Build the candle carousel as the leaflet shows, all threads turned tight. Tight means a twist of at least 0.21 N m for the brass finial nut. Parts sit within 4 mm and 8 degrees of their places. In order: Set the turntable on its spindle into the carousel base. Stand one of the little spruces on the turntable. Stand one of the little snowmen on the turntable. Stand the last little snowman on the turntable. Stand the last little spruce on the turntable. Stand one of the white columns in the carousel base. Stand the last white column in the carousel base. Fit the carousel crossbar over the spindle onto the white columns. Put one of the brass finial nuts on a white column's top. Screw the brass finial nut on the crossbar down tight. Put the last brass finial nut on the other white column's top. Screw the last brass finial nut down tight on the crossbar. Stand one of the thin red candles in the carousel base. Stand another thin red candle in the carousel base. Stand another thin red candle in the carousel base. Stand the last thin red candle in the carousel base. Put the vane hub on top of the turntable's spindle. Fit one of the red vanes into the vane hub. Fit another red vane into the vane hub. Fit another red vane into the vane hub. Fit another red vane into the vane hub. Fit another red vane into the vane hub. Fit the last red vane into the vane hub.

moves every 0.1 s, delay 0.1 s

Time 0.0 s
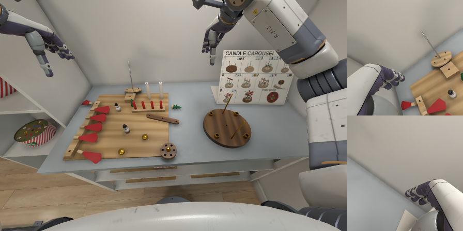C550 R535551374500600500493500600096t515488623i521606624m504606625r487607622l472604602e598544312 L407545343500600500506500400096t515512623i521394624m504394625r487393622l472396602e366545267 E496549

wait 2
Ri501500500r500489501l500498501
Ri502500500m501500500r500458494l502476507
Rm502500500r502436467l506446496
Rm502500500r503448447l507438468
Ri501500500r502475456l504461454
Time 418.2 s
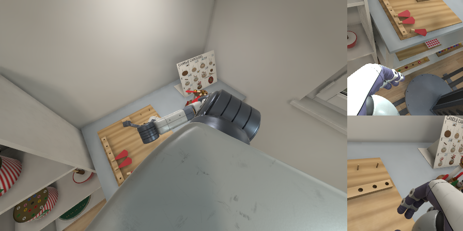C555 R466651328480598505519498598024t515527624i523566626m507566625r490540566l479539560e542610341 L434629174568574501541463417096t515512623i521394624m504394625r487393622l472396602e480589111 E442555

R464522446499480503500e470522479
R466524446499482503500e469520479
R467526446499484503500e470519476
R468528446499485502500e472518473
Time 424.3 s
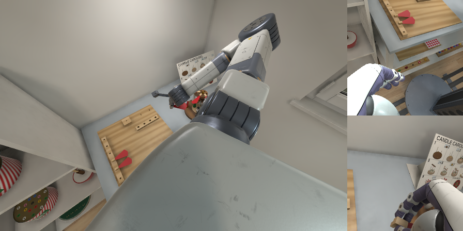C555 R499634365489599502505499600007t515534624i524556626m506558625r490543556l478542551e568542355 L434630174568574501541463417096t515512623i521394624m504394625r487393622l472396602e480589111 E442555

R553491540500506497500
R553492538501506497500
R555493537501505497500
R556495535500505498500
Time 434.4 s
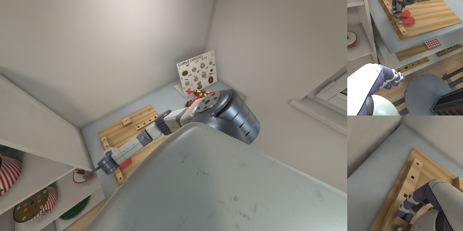C555 R405688297494600495440500580009t515533625i524557626m507558625r490540565l479539559e492618322 L434629174568574501541463417096t515512623i521394624m504394625r487393622l472396602e480589111 E442555

Rm499496498
Rr500500497l501500497
Rt501510497r500500497
Rl500500497
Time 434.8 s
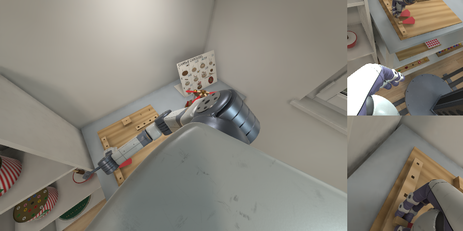C555 R405688297494600495440500580008t515535624i524557626m506558625r491540562l480539556e492618322 L434629174568574501541463417096t515512623i521394624m504394625r487393622l472396602e480589111 E442555

Rr499500497l500500498
R500498500
R500489500r500501497l500501498e499495506
R500477501e499493511
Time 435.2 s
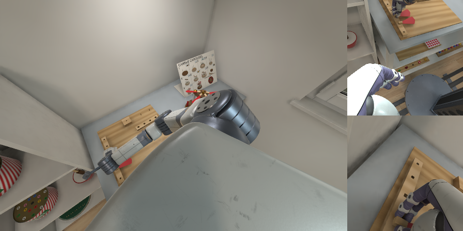C555 R405686297494600495440500580008t515535624i524557626m506558625r490540559l479539553e492618323 L434629174568574501541463417096t515512623i521394624m504394625r487393622l472396602e480589111 E442555

R505466504e503491517
R512460509i498493497r499501499l500501499e510490522
R525457519500499500500e522486531
R538459528e534483538
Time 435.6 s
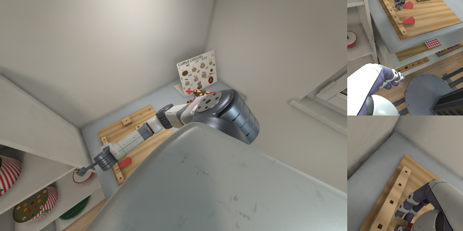C555 R408673299494600495440500580008t515534624i524556626m506558625r490541557l479541552e493615329 L434629174568574501541463417096t515512623i521394624m504394625r487393622l472396602e480589111 E442555

R546464534500498499500i499494498r500501499l500501499e544480540
R549469536500498499500e549477538
R551474538500498499500e553472536
R553476539500498499500e557467533
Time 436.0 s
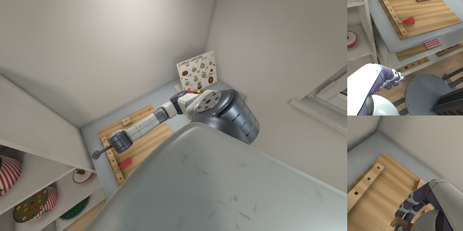C555 R427658313494600495438500578008t515534624i524557626m506558625r490542556l478542551e510607344 L434630174568574501541463417096t515512623i521394624m504394625r487393622l472396602e480589111 E442555

R553478538500498499500e559462528
R554480539501497499500e561455524
R553481540501497499500
R553483539500497499500
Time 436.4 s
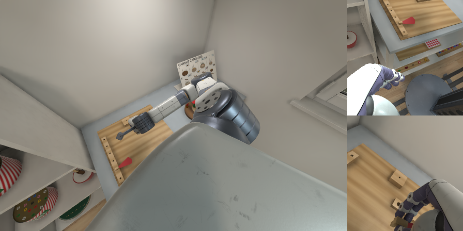C555 R452648331495600496435500576008t515534624i524557626m506558625r490542556l478542551e540586358 L434629174568574501541463417096t515512623i521394624m504394625r487393622l472396602e480589111 E442555

R554483540500498499500
R554484540501498499500
R555485540501497499500
R555486540500497499500
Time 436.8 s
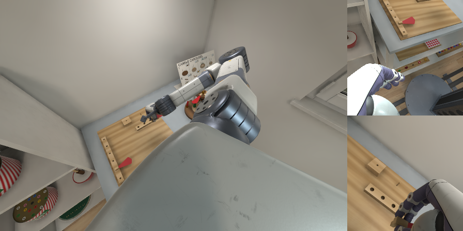C555 R471642345496600497433500574008t515534624i524557626m506558625r490542556l478542551e559566359 L434629174568574501541463417096t515512623i521394624m504394625r487393622l472396602e480589111 E442555

R555487541500497499500
R554487540501497499500
R554488540501497499500e521447473
R555489540500498499500e518457473
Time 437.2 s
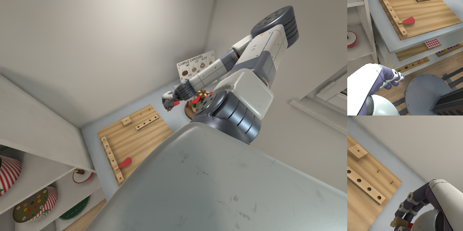C555 R497636364498600498429500570008t515534624i524557626m506558625r490542556l478542551e576532347 L434629174568574501541463417096t515512623i521394624m504394625r487393622l472396602e480589111 E442555

R555490541500498499500
R555490541500498499500
R554491540501498499500
R555492540501498499500
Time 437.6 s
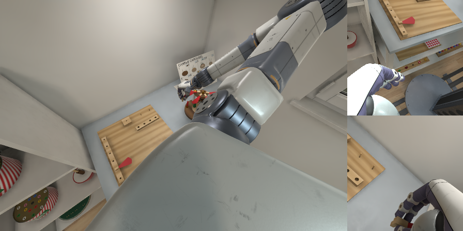C555 R517633379499600498427501569008t515534624i524557626m506558625r490542556l478542551e580522340 L434630174568574501541463417096t515512623i521394624m504394625r487393622l472396602e480589111 E442555

R555494540500498500500
R555495540500498500500
R553497539501498499500
R551499538
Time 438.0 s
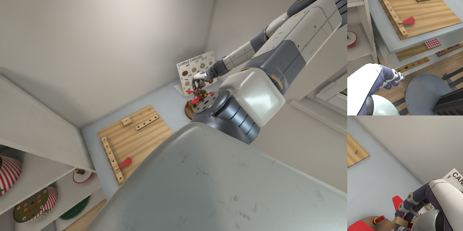C555 R540630396500600499425501566008t515534624i524557626m506558625r490542556l478542551e582519336 L434630174568574501541463417096t515512623i521394624m504394625r487393622l472396602e480589111 E442555

R541504531500499500500
R530509522500499500500
R515515511
R505519504
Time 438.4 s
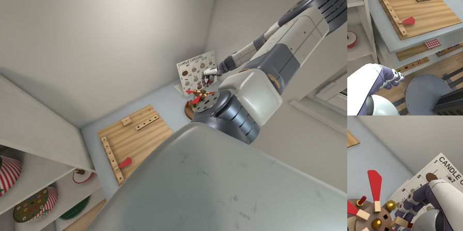C555 R556633408500600499424501565008t515534624i524557626m506558625r490542556l478542551e583526339 L434630174568574501541463417096t515512623i521394624m504394625r487393622l472396602e480589111 E442555

R499514500
hold
R500500500
hold
hold
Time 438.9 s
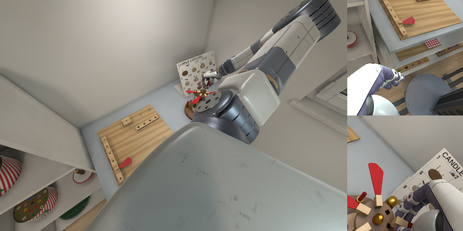C555 R556637408500600499424501565008t515534624i524557626m506558625r490542556l478542551e583529341 L434630174568574501541463417096t515512623i521394624m504394625r487393622l472396602e480589111 E442555

R501503499501501501500
R501505499502501502500e507507495
R501505499e507509496
R501504500
